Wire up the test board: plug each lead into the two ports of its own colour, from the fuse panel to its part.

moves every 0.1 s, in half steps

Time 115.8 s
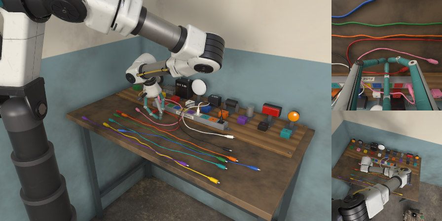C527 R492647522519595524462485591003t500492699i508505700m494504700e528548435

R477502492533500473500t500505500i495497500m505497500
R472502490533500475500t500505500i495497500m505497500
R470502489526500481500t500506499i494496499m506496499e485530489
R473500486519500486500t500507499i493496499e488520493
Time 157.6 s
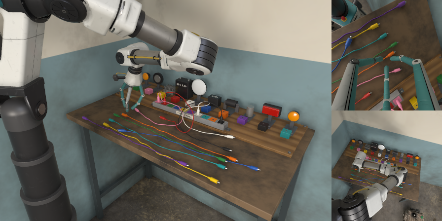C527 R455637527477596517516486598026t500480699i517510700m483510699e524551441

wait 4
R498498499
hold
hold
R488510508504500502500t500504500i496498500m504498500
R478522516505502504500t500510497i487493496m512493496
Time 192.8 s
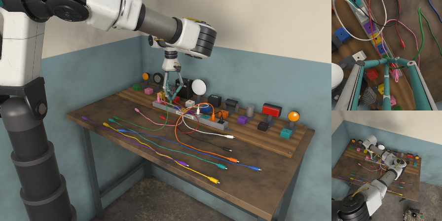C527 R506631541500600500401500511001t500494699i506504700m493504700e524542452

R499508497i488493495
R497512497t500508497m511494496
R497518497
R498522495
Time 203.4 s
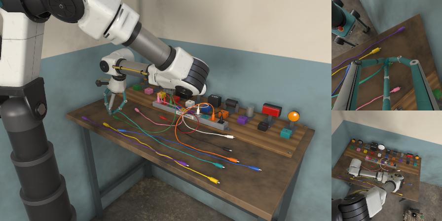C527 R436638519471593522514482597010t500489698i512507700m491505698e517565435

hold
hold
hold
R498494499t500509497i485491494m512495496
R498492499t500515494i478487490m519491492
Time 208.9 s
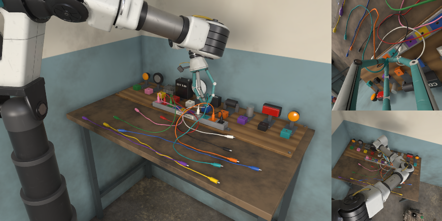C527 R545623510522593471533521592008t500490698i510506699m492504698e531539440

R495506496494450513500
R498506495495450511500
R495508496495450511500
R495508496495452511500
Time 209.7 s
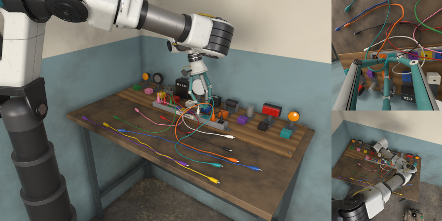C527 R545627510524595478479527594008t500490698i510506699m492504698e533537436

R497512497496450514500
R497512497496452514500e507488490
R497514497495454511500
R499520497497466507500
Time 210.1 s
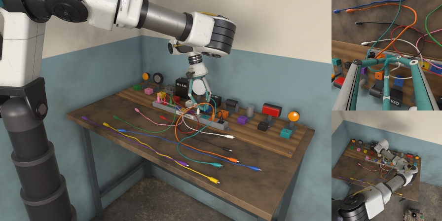C527 R544629510522596482453527584008t500490698i510506699m492504698e534535434

R496526498498478504500
R497522497t500515494i478487490m520489491
R496512498
hold
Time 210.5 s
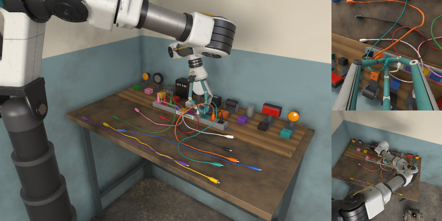C527 R544633510522596483445527579007t500490698i510506699m492504698e534536433

hold
hold
R499498497
R499504497m519490492
R501510498499500502500t500514495i479488491
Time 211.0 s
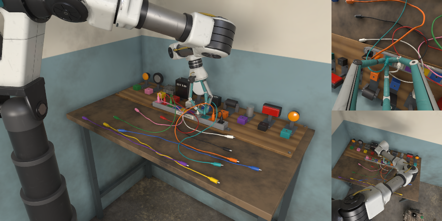C527 R544634510522596483445526579007t500491698i510506699m492504698e534536433

R502512501
R501510503
R503506503t500513495i480488491m518490492
R502502505
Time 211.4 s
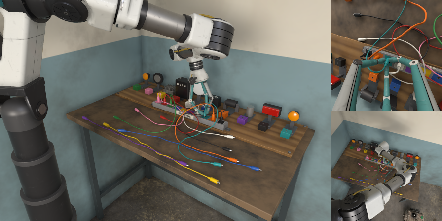C527 R545636510521596483444526579008t500491698i510507699m492504698e533537434

R504500506
R504498506
R504498506
R504498506501500498500
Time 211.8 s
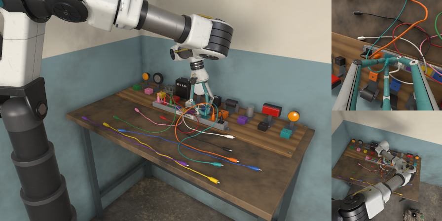C527 R546636511521596483444526579008t500491698i510506699m492504698e532538436

R502500505504500495500
R500500500510500491500
R496502494520500485500
R492502488527500477500
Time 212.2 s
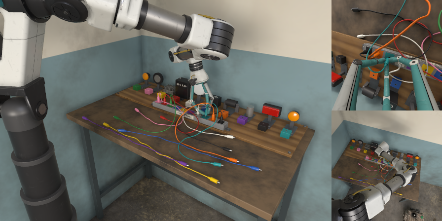C527 R547636512525596487445525580008t500491698i511506699m492504698e533538434

R487504484533500473500
R484504482536500472500t500515495i477487490m520489491
R485506485527500479500t500518493i474485488m523487489
R488506488516500487500t500520492i472484486m526486487
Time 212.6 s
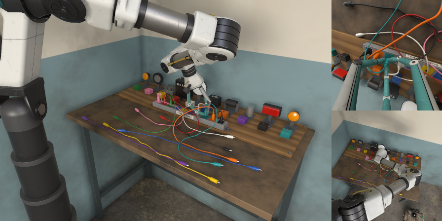C527 R546636511539592504449518584007t500491697i510506699m492504698e535535425

R492506492
R499506493
R500508496
R501506498
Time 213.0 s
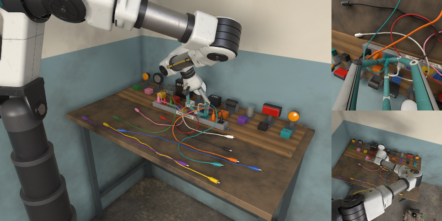C527 R545637511540591506449517584007t500491697i510507699m492504698e536535424

R501508498
R499508497
hold
hold
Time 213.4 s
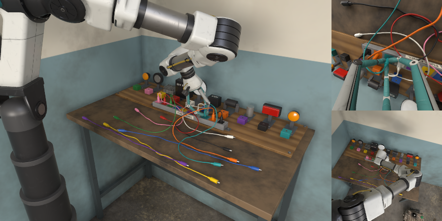C527 R545637511540591506449517584007t500491697i510507699m492504698e536536424

R503502497498500510500t500518493i474484487m524487488
R507500499498500519500t500516494i476485488m523488489
R509502499498500519500t500515494i477486489m521489490
R505506498t500515495i478486490m520489491
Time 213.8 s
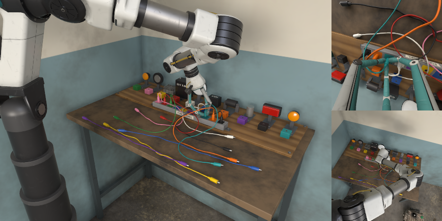C527 R546637511533594506448513584007t500491697i510507699m492504698e536534423

R502508496499500506500t500514495i479487490m520490491
Rm519490491
Ri480487491m519490492
R499508497t500513496
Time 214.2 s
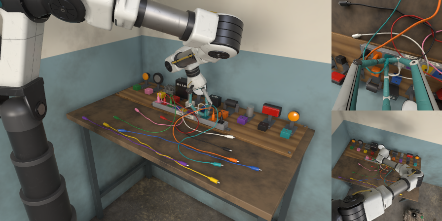C527 R546637511532595506447513584007t500491697i510507699m491503698e536533423

hold
Rm518491492
hold
R497502497t500509497i486491494m513494495
R496498498t500501500i496497498m503500499
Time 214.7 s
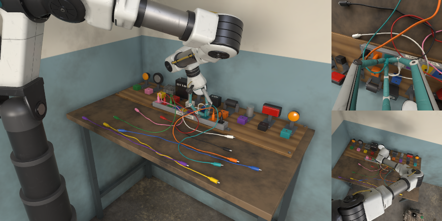C527 R546637511532595506447513584007t500491698i510507699m491503698e536533423

R494496498t500495502i503501501m496504502
R494494498499500502500t500494502i504501501m496505502
R496488498497500512500t500495501m496505501
R501480498496500524500t500498500m498502500
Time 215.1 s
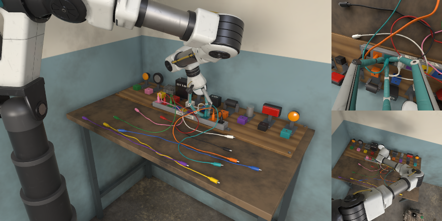C527 R545637510530595505447512584018t500485700i513508699m487508700e537533423

R504474500495500533500
R506470501495500537500t500501500m501499500
R508468501494500539500
R506468501494500539500
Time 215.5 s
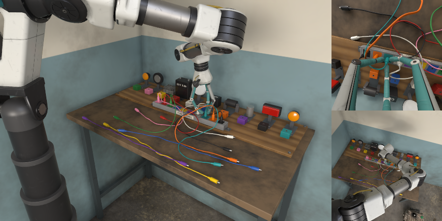C527 R545634511512599502446505584018t500485699i514508700m487508700e538529422

R504474500496500529500
hold
hold
R496496498499500502500
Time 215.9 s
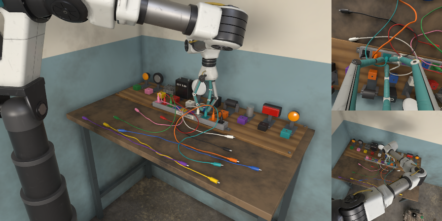C527 R545631511500600500445500584018t500485700i514508700m487508700e538528423

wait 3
R498496499
hold
R499496497
R500496496t500502500i498499500m502499500
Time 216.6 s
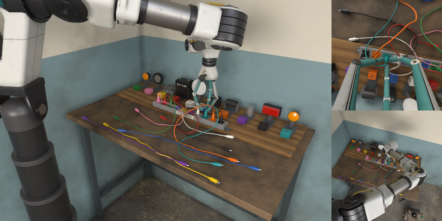C527 R545631511499600500445500584018t500485700i514508700m487508700e538528423

Rt500505500i496498500m505497500
Rt500505500i496497500
R497498497t500505500i496497500m505497500
Rt500505500i496498500m505497500
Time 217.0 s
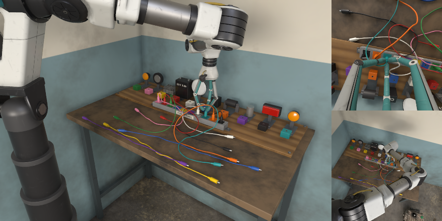C527 R546631510499600500445500584007t500491699i509505700m492505700e538528423

Rt500505500i495498500m505497500
Rt500500499i495498500m500500499
Rt500503499i498499499m504497498
Rt500507497i493496496m510494496
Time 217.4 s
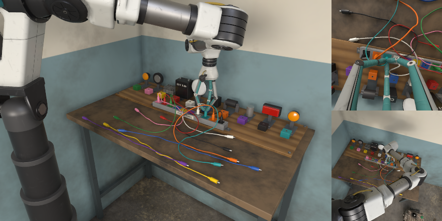C527 R546631510499600500445500584003t500492700i506504700m493505700e538528423

Rt500510497i490494495m513492495
hold
hold
Rt500509497
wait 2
R498498499
R497498501t500508498i492495497m511493496
R497500501m510494496
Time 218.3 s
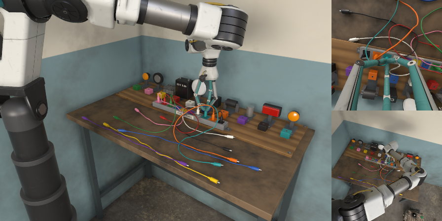C527 R546631510499600500445500584001t500493699i506504699m494504700e538528423

R497504501t500507498i493496497
R496508500
R496512498i492495497m511493496
R497516497t500508497i491494496
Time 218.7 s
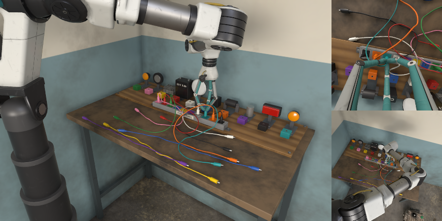C527 R546631511500600500445500584001t500494699i506504699m494505700e538528423

R497522497m512492495
R496524494
R496528494
R496524494
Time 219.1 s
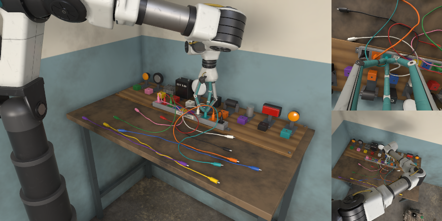C527 R546632511500600500445499584001t500494699i506504699m494504700e537529424

R496528494
R496528494
hold
Rm510493497
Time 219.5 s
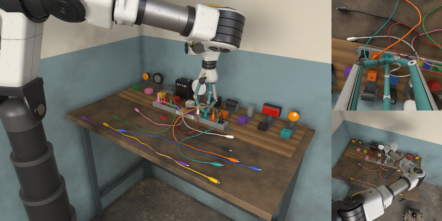C527 R546633511500600501446499584001t500493699i507503698m495504698e537530424

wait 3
R497522492
R497524492
R497526492
R497528492
hold
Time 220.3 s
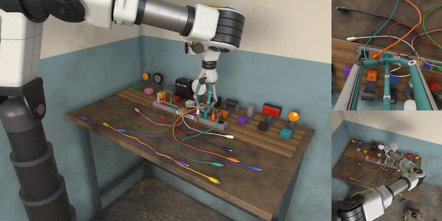C527 R546633511500600501445499584001t500493699i507503698m495504698e537530424

hold
R496518494
R496508494
R497500497
R497496497
